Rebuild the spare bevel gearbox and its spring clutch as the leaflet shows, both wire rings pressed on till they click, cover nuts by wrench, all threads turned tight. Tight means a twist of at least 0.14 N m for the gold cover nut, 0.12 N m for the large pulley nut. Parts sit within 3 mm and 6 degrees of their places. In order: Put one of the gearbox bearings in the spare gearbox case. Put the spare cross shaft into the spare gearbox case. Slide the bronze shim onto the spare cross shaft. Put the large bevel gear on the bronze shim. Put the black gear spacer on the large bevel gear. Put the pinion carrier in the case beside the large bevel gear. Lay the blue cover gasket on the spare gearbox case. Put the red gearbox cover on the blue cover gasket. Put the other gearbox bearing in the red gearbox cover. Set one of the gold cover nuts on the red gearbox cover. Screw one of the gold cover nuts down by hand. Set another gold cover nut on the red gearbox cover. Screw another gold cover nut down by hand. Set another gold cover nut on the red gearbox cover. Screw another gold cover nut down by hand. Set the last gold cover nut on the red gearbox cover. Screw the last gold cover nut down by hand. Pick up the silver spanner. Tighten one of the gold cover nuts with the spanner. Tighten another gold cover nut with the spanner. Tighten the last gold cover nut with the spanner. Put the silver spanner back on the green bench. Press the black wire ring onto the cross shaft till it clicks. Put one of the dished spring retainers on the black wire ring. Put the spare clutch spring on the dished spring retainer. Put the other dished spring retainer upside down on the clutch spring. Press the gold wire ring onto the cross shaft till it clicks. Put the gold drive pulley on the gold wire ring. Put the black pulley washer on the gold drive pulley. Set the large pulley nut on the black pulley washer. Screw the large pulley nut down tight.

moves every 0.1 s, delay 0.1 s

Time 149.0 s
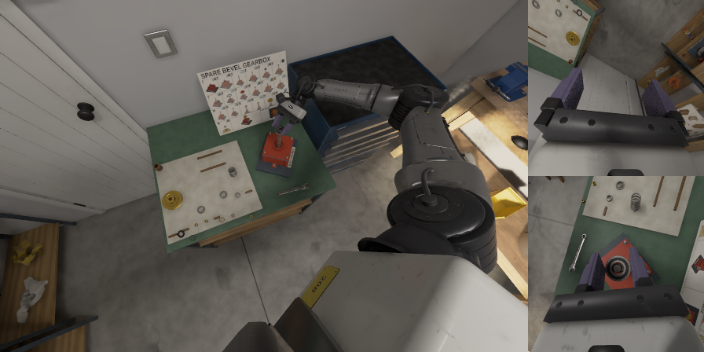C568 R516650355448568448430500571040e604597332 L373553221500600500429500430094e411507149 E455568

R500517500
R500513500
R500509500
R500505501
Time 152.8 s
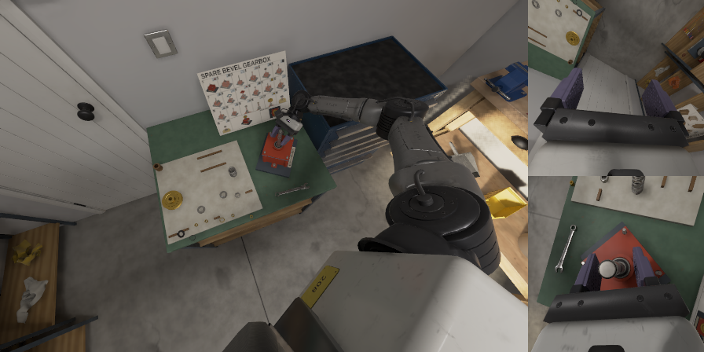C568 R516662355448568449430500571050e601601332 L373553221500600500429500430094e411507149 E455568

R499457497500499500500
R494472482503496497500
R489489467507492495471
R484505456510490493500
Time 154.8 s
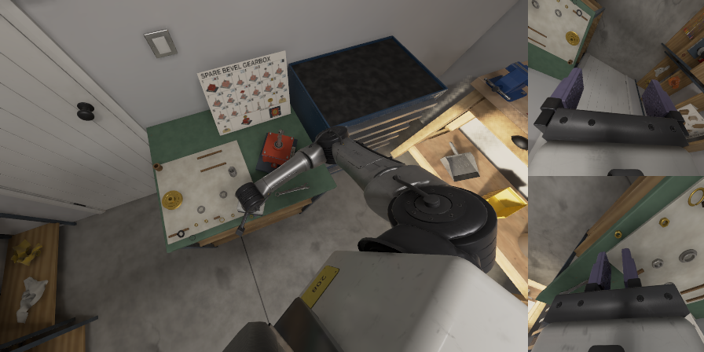C568 R488688278499600497401500515021e555630322 L373553221500600500429500430094e412507149 E455568

R498521493
R499512499
R500504500500500500500
hold
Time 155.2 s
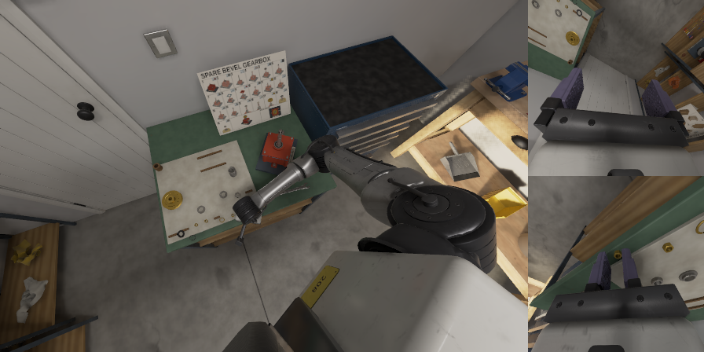C568 R487695275500600500401500512021e554633320 L373553221500600500429500430094e412507149 E455568

hold
hold
R500500500
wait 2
R500509500
R499518499500499500500
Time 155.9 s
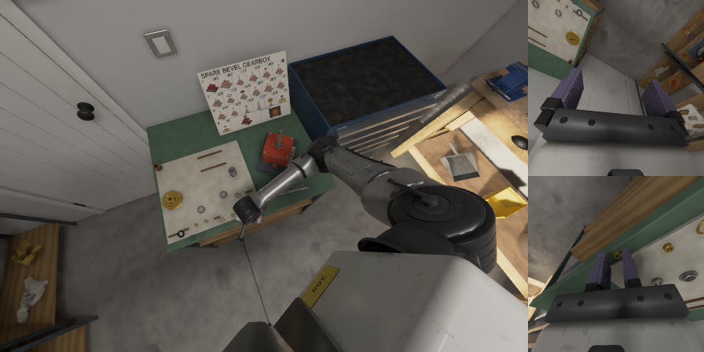C568 R487696276500600500401500512021e554633319 L373553221500600500429500430094e412507149 E455568

R500520499
R500516500
R500509501
hold
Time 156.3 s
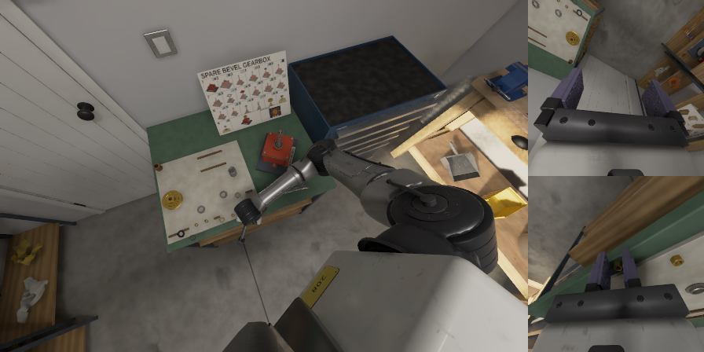C568 R487703276500600500401500511021e553635317 L373553221500600500429500430094e412507149 E455568

hold
R500500500500500500486
hold
hold
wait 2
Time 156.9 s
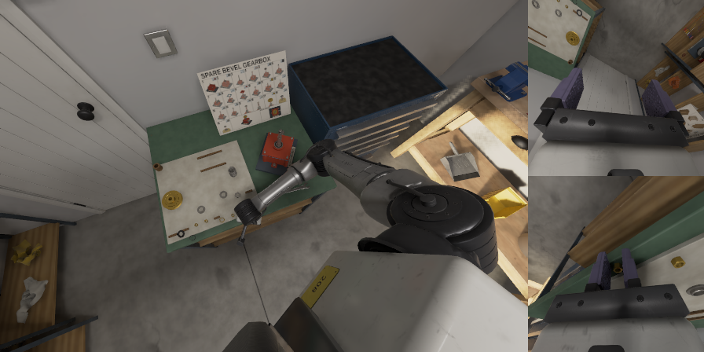C568 R487703275500600500401500511014e553635317 L373553221500600500429500430094e412507149 E455568

hold
hold
hold
R501486502
R502473508500501500500
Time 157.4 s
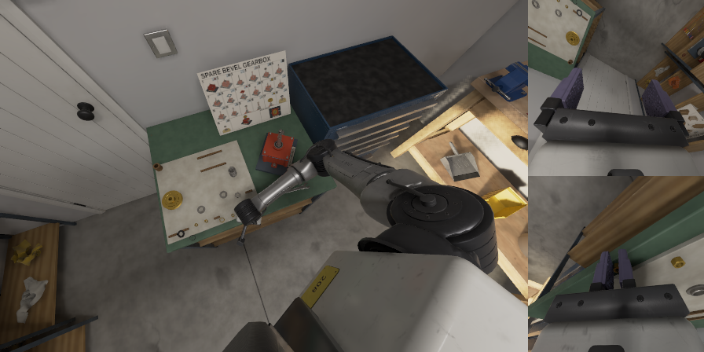C568 R487701275500600500401500511012e554635318 L373553221500600500429500430094e412507149 E455568

R504467524500503500500
R508469540500505499500
R511470548500506499500
R511471550500506500500
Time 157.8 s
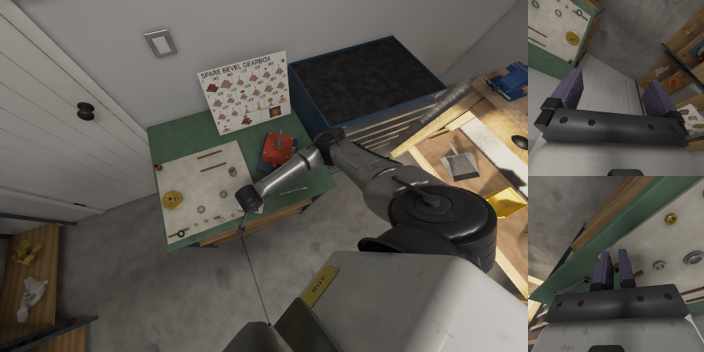C568 R490688289501600500402500517012e560626327 L373553221500600500429500430094e412507149 E455568

R510472551500506500500
R511473551500506500500
R511474551500506500500
R511474552500506500500
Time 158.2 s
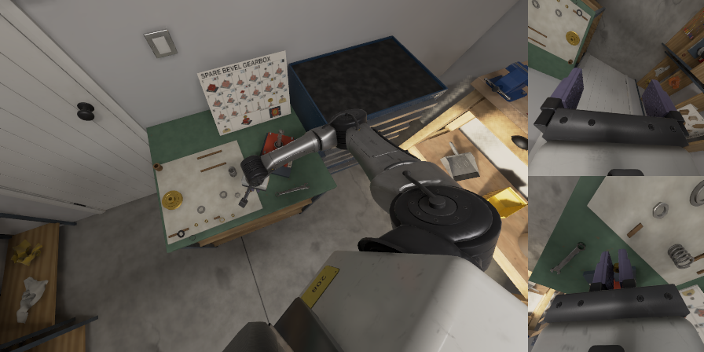C568 R494676311500600500403500526012e571614334 L373553221500600500429500430094e412507149 E455568

R511476553500506500500
R511478553500506500500
R511480553500507500500
R511481554501507500500
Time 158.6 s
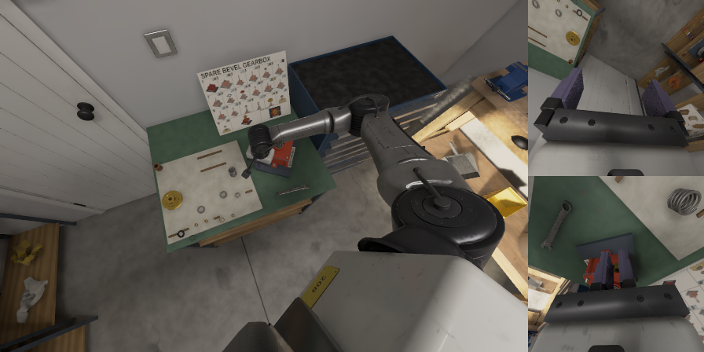C568 R499667333500600499406500535012e579604338 L373553221500600500429500430094e412507149 E455568

R511482555501507500500
R511484556501506500500
R511485555500506499500
R512488554500506499500
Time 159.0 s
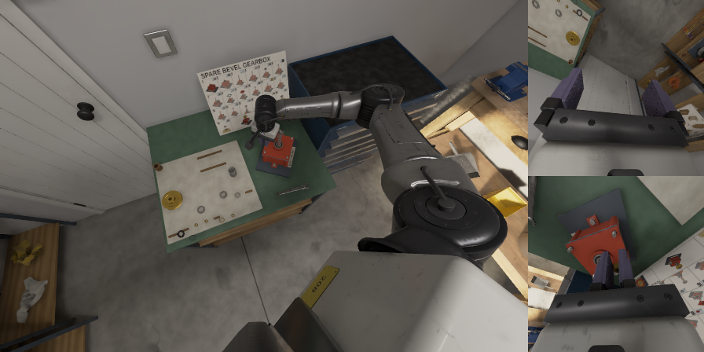C568 R504660356500600500410500543012e582598340 L373553221500600500429500430094e411507149 E455568

R510501546500506500500
R507516534501505500500
R503526517501502500500
R501527505
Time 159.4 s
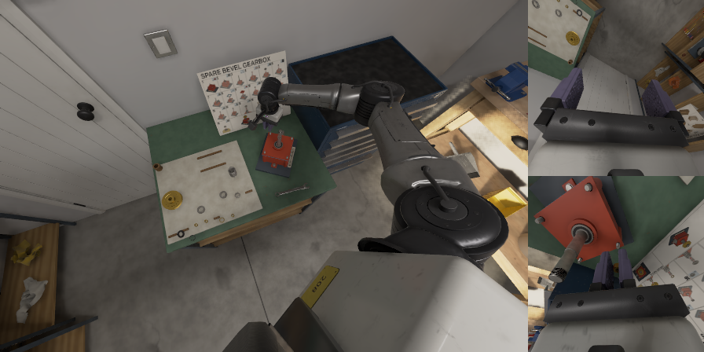C568 R507664371500600500413500549012e580599340 L373553221500600500429500430094e412507149 E455568

R500519499
hold
hold
hold
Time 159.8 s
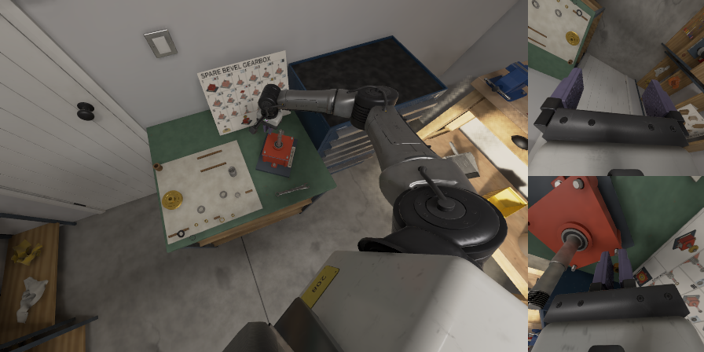C568 R507669371500600500413500549012e579601339 L373553221500600500429500430094e412507149 E455568

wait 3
R501507500
R501514500
R501517499
R500514500
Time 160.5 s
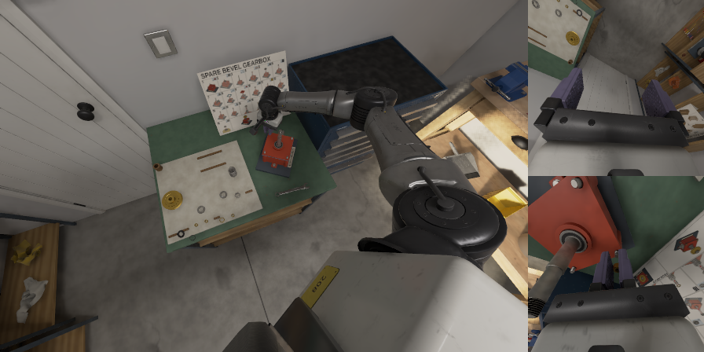C568 R507672371500600500413500549012e578603339 L373553221500600500429500430094e412507149 E455568

R500511500
R500509500
hold
hold
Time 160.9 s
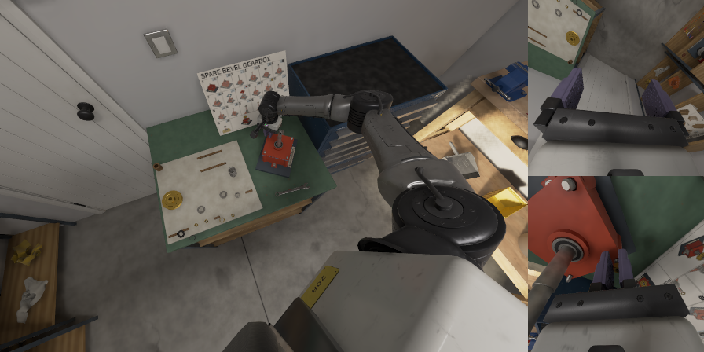C568 R507677371500600500413500549012e578604338 L373553221500600500429500430094e412507149 E455568

R500500500
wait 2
R500502500
R500504500500500500510
R500504500500500500508
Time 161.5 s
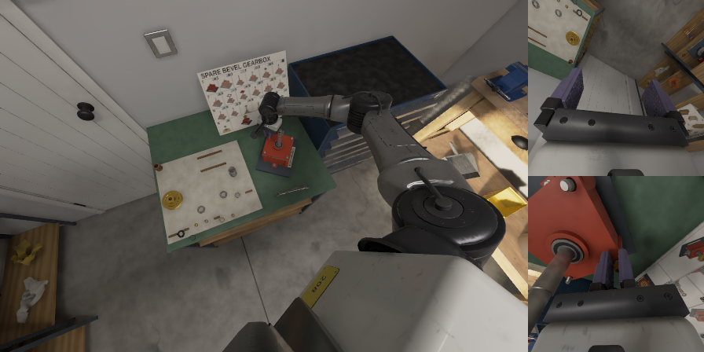C568 R508677371500600500413500549012e577605338 L373553221500600500429500430094e412507149 E455568

hold
hold
R501500501
R503500506
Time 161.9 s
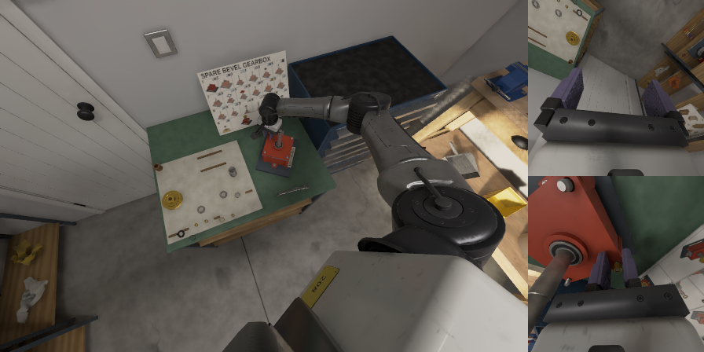C568 R508678371500600500413500549020e577605338 L373553221500600500429500430094e412507149 E455568

R506500510
R505499508
hold
hold
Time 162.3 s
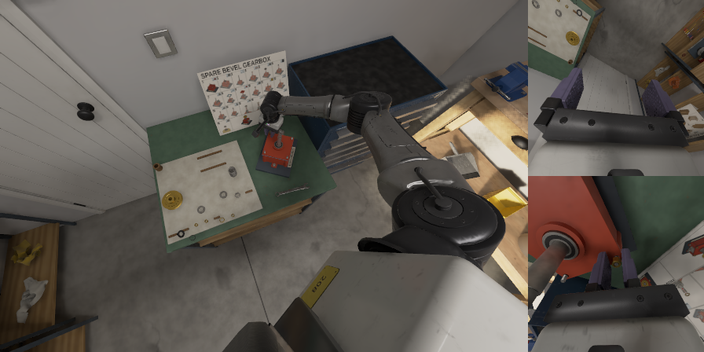C568 R509678373500600500413500549020e578604338 L373553221500600500429500430094e412507149 E455568

R500500500500500500488
hold
hold
hold
hold
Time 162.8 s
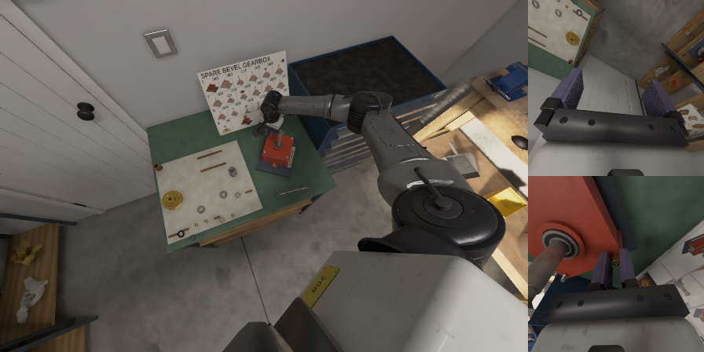C568 R509678374500600500413500549013e578604338 L373553221500600500429500430094e412507149 E455568

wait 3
R501502500
R501504500500504500500
R501504500500522500500
R501504500500541500500
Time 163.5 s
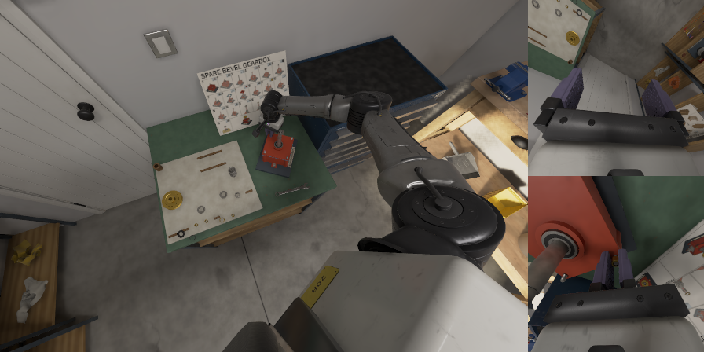C568 R509678374500600500415500553012e578605338 L373553221500600500429500430094e412507149 E455568

R501504500500551500500
R501504500500554500500
R501504500500554500500
R501504500500554500500
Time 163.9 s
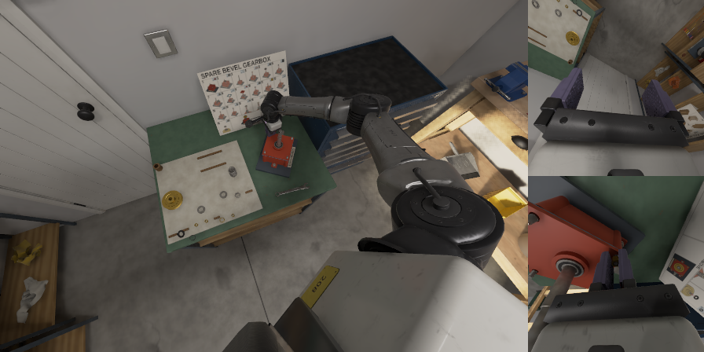C568 R509678374500600500471500596012e578607337 L373553221500600500429500430094e412507149 E455568

R501504500500554500500
R501504500500554500500
R501504500500554499500
R501504500500554499500
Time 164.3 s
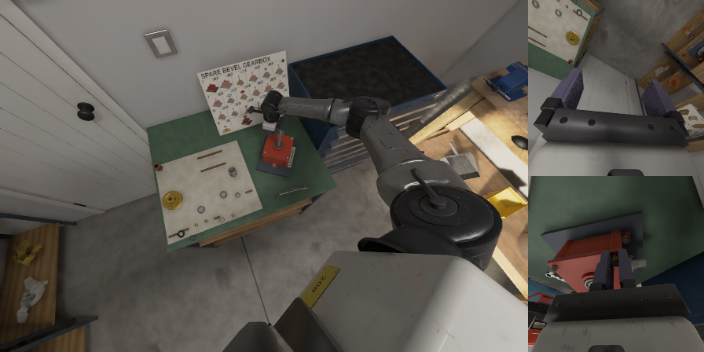C568 R509678374500600500546500589012e578609336 L373553221500600500429500430094e412507149 E455568

R501504500500554500500
R501504500500554500500
R501504500500554499500
R501504500500554499500
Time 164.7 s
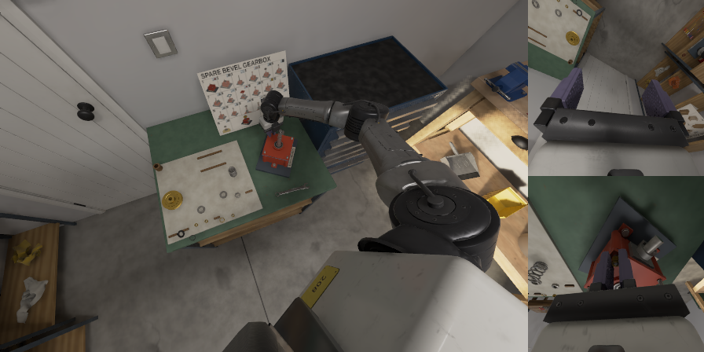C568 R509678374500600500595500532012e578611335 L373553221500600500429500430094e412507149 E455568

R501504500500554500500
R501504500500554500500
R501504500500554499500
R501504500500554499500
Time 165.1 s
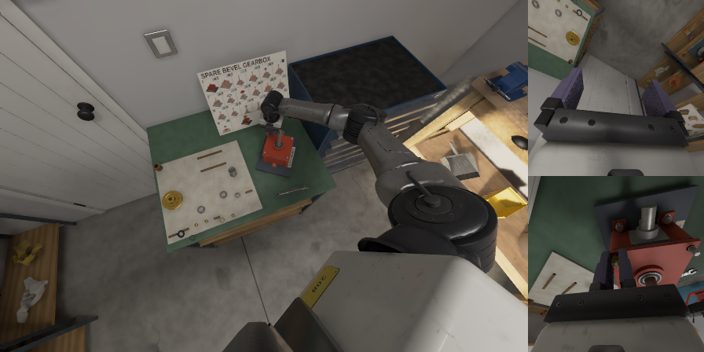C568 R509678374500600500590500457012e578614333 L373553221500600500429500430094e412507149 E455568

R501504500500554499500
R501504500500550499510e499505497
R501504500500533500508
hold
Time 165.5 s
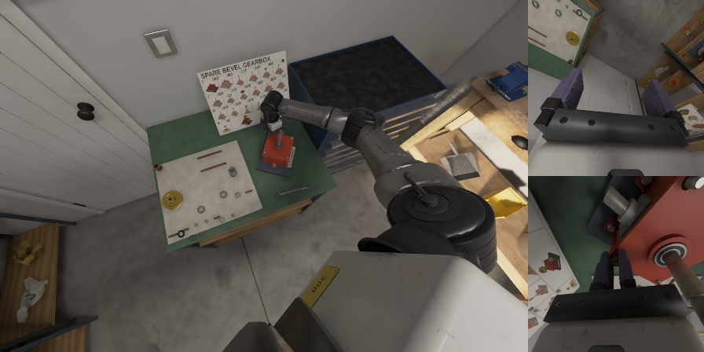C568 R509678374500600500540500408012e578616332 L373553221500600500429500430094e412507149 E455568

hold
hold
R499499500
hold
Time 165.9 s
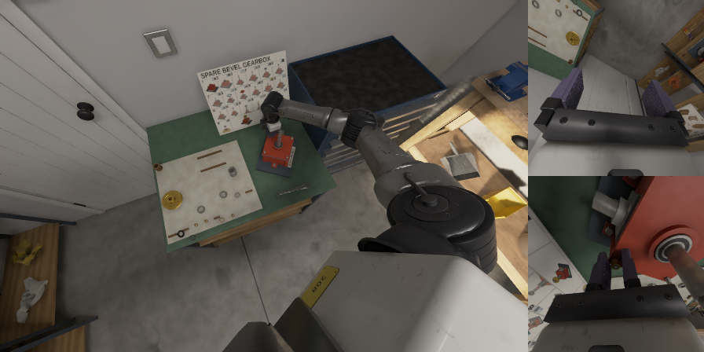C568 R509679374500600500535500406020e578616332 L373553221500600500429500430094e412507149 E455568

hold
R500499500500497500500
R500499500500479500500
R500499500500460500500
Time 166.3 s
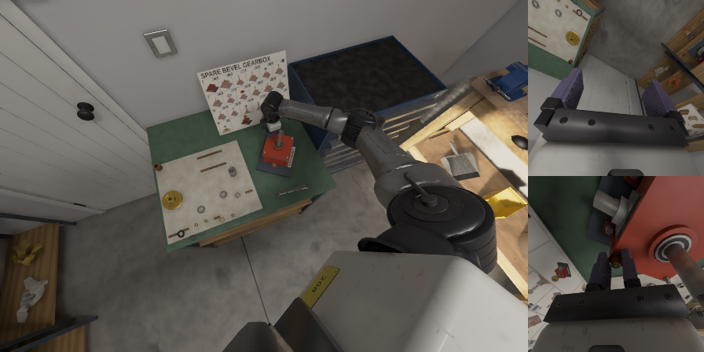C568 R509679374500600500545500411020e578616332 L373553221500600500429500430094e412507149 E455568

R500500500500449500500
R500500500500447500500
R500500500500448500500
R500500500500448500500
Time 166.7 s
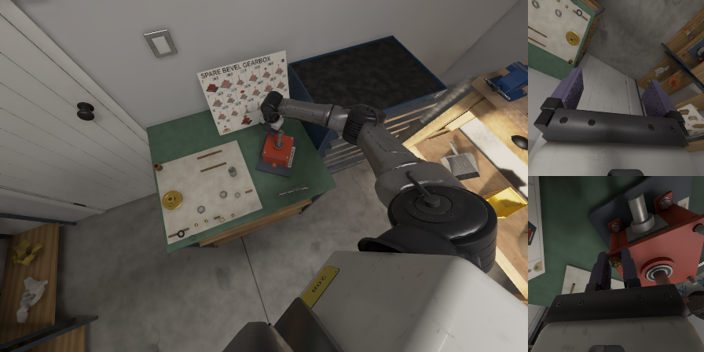C568 R509679373500600500594500465020e578613334 L373553221500600500429500430094e412507149 E455568

R500500500500447500500
R500500500500447500500
R500500500500447500500
R500500500500447500500
